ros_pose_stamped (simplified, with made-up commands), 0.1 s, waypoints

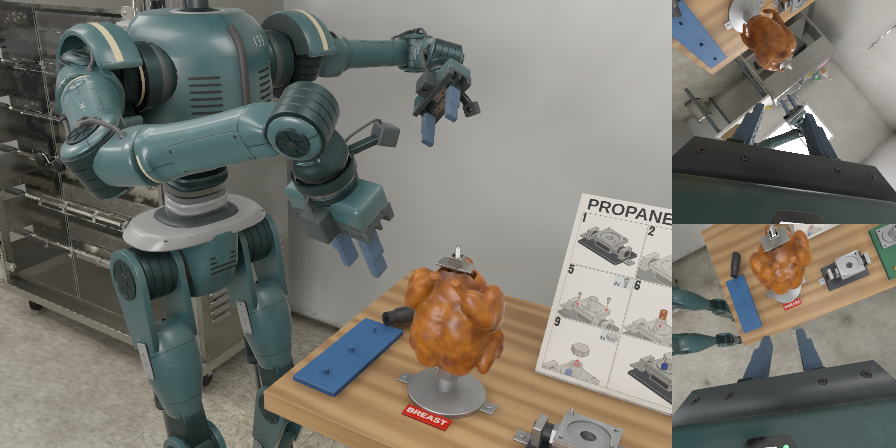R 608 -180 1130, -2 47 -88, 100 4 0, 34. L 444 183 1201, 54 -74 -42, 64 4 76, 55. Base. Camera 1088 -709 1468, -65 66 -38, 71 71 1
right_pose: {position: {x: 0.6083, y: -0.1799, z: 1.1303}, orientation: {x: -0.672, y: -0.700, z: -0.166, w: 0.175}}
right_gripper: {position: 0.0341}
left_pose: {position: {x: 0.4443, y: 0.1826, z: 1.2009}, orientation: {x: 0.694, y: 0.475, z: 0.015, w: 0.541}}
left_gripper: {position: 0.0547}
base: {forward: 0.0000, left: 0.0000, turn_left: 0.000}

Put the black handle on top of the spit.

right_pose: {position: {x: 0.6084, y: -0.1795, z: 1.1309}, orientation: {x: -0.670, y: -0.701, z: -0.166, w: 0.183}}
left_pose: {position: {x: 0.4444, y: 0.1823, z: 1.2017}, orientation: {x: 0.692, y: 0.476, z: 0.020, w: 0.543}}
base: {forward: 0.0001, left: 0.0007, turn_left: -0.131}
